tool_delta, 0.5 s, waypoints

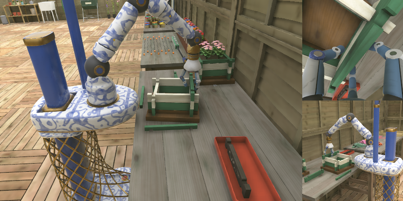R 198 514 1064, -1 100 0, 99 1 -14, 63, tips 0 -29 147, 39 22 147, -39 22 147. Base. Camera 661, -3 49 87, 100 5 0

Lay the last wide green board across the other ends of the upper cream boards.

R521493439500500500499t500500500i500500500m500500500 B500500500
